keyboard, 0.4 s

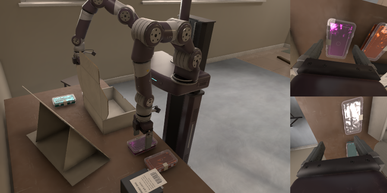R -383 579 1256, 0 100 -1, 53 -1 -85, 94. L 21 672 756, 0 100 0, 53 0 -85, 94. Base. Camera 725, 3 50 86, 100 -5 0

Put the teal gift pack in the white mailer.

R> a96 f21 s63 L> f30 s1 q1
